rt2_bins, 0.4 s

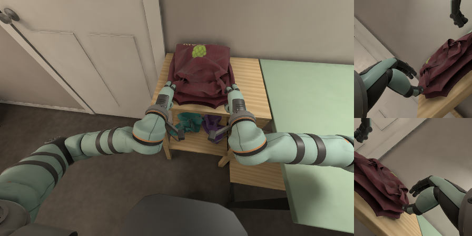R 511 -97 97, 68 5 -73, 73 5 68, 32, tips 13 17 105, 18 62 105, 3 62 106. L 502 92 96, 68 -4 -73, -73 4 -68, 31, tips 13 -18 104, 18 -61 105, 4 -61 105. Base. Camera 180 12 477, 52 11 -85, 15 -99 -3

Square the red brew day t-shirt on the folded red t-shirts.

0 135 130 119 130 97 119 155 128 128 128 128 128 128 128 128 128 135 128 119 126 97 137 156 128 128 128 128 128 128 128 128 128 128 128 128
